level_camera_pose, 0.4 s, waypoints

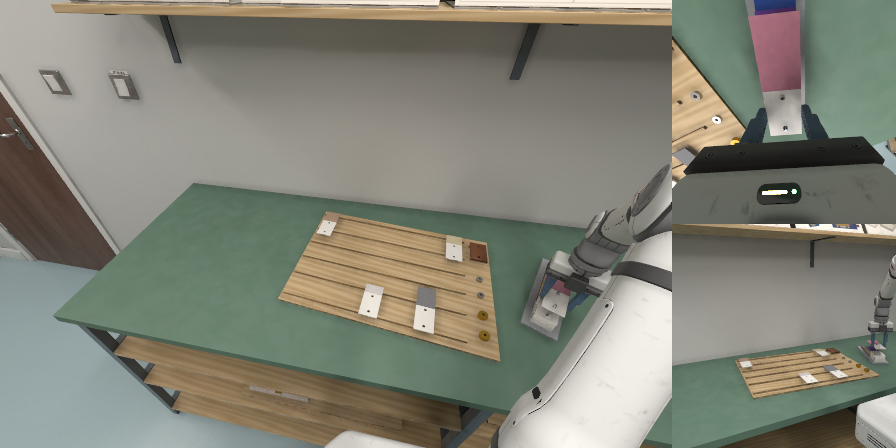R 551 608 428, 0 100 0, 78 0 -63, 49. Base. Camera 698, 0 65 76, 100 0 0
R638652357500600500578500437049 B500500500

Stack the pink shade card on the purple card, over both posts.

R638654357500600501579500438038
